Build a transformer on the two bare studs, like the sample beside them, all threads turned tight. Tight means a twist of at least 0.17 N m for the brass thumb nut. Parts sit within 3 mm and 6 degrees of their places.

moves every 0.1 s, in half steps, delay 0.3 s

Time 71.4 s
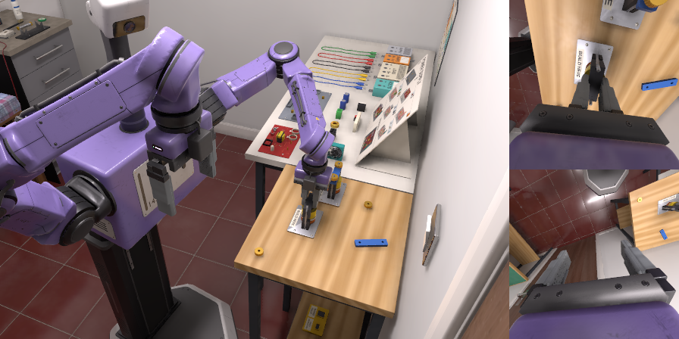C540 R472617377500600500552500586094e399601362 L538717472500600500593500464022e521642552

L500510500
L500506500
hold
hold
L498500501500500500510
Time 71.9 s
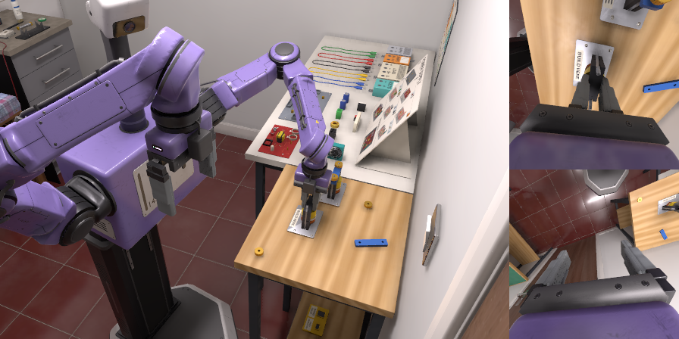C540 R472617377500600500552500586094e399601362 L538719472500600500593500464022e521643551

hold
hold
L500484500
L502462499500496500513e495496504
L515440493500476500500e496484499
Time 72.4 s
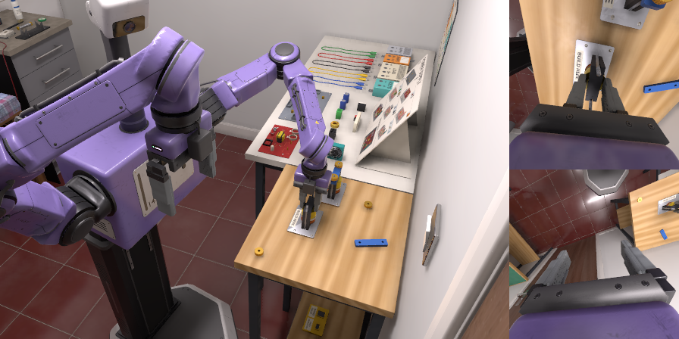C540 R472617377500600500552500586094e399601362 L538720472500600500593500464032e521643552

L527432485500452500500
L545444477500424500500
L556464472500404500500
L563484467500392500500e515458447
L567498466500388500500e517464442
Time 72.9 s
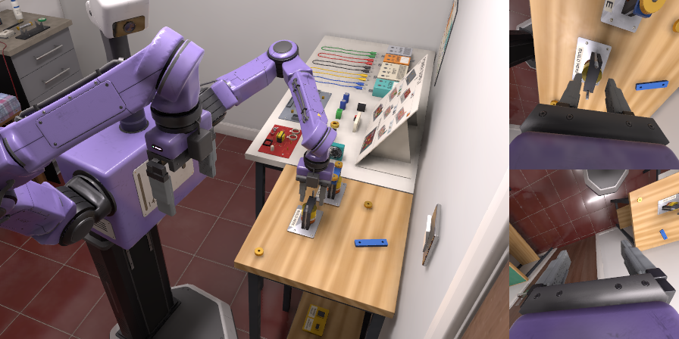C540 R472616377500600500552500586094e399601362 L540711471500600500597500475045e520640551

L571510465500386500500e519470435
L576520463499386498500e521476426
L585536458499388498500e525486414
L594554453499392498500e530502404
L598568452499398498500
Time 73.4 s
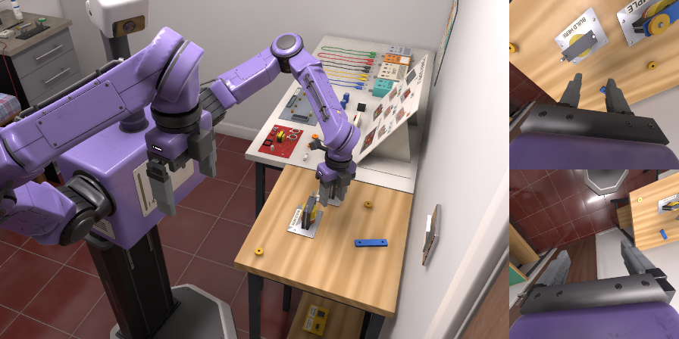C540 R472617377500600500552500586094e399601362 L552707465500600500591500542045e523631540

L597572454499406498500
L582562461499422498500
L562548470499442498500
L536528482497466499500
hold
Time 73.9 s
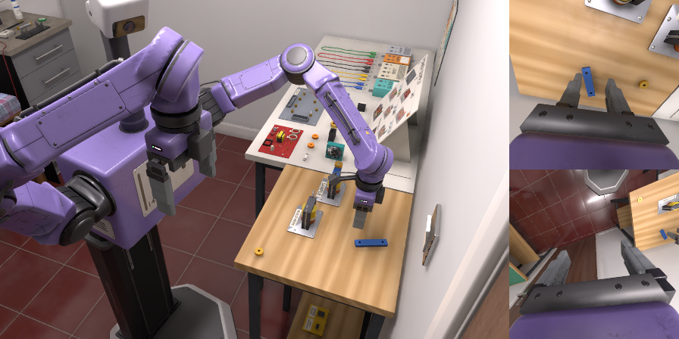C540 R472617377500600500552500586094e399601362 L573718455499600501524499597045e530632519

L504504499
L501502502499500498500
hold
L500500500
hold
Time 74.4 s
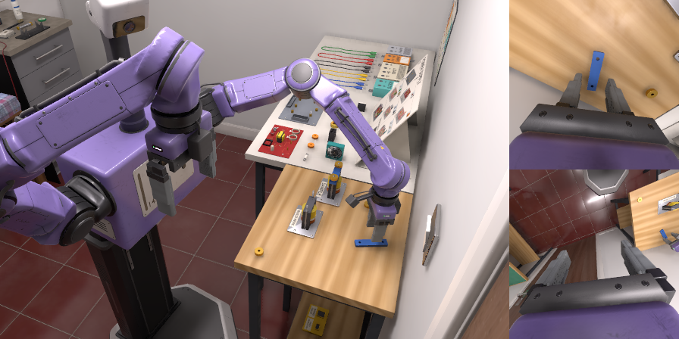C540 R472617377500600500552500586094e399601362 L581725451500600500497500600045e532636510

L498510501
L500524500
L501540502e508524498
L501548502
L501548502
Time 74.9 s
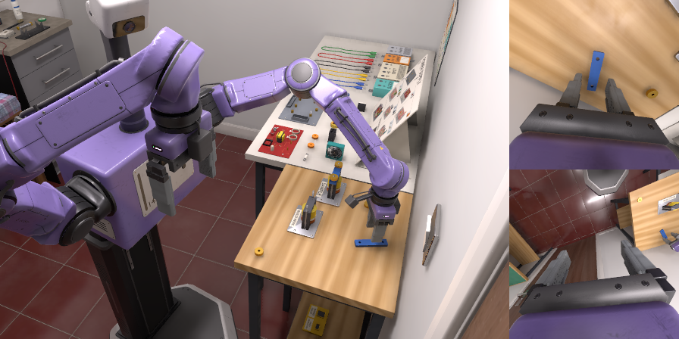C540 R472617377500600500552500586094e399601362 L581725451500600500497500600045e532636510

L500540500
L500526500
hold
hold
hold
